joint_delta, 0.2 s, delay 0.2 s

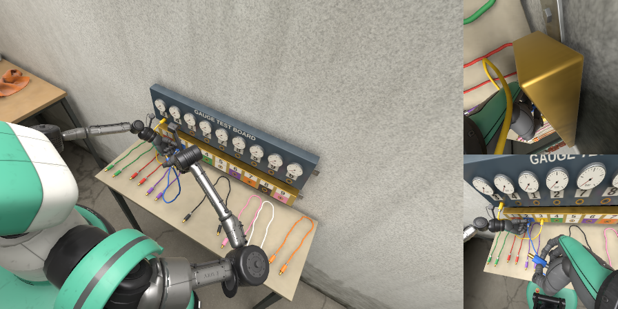R joints 54 45 -49 125 68 -81 96, 390 -11 265, -29 67 -69, 87 -12 -48, 2, tips 20 35 106, 19 59 107, 6 45 62, -10 43 56, -22 42 51. L joints 59 40 -76 67 123 -43 102, 591 96 95, 30 -95 -2, -3 -3 100, 0, tips 12 -42 102, 18 -65 107, 7 -46 62, -10 -43 56, -22 -42 50. Torso joints 320. Base. Camera 26 -405 967, 59 24 -77, 48 -88 8

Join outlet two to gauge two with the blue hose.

R501497498495500500498498t502516492i502485490m500500500r500500500l500500500 L505488513470506486478500t510477481i508533477m500500500r500500500l500500500
